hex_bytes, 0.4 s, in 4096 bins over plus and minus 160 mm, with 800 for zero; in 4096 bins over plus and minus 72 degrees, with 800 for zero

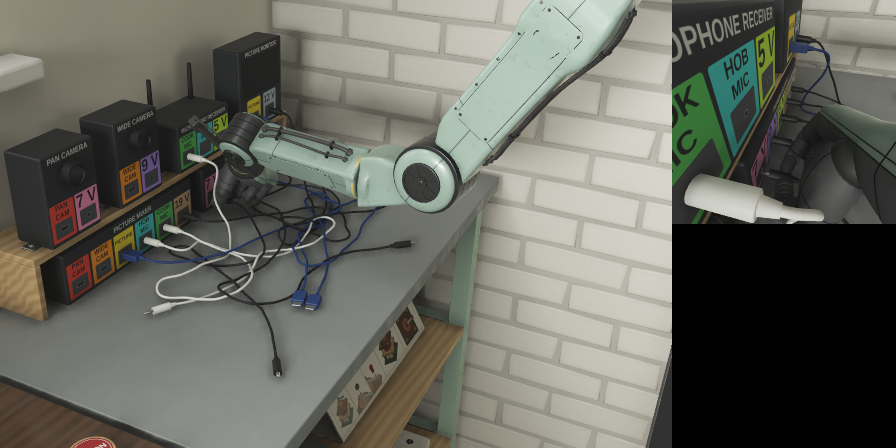R -194 692 1415, -47 86 21, 51 7 86, 0, tips 21 42 128, 25 66 131, 8 54 76, -14 52 67. Base. Camera 707, 1 46 89, 100 -2 0

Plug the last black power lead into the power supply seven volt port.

7E57F97D1800800800FF5800800800800800800800800800800800800800800800
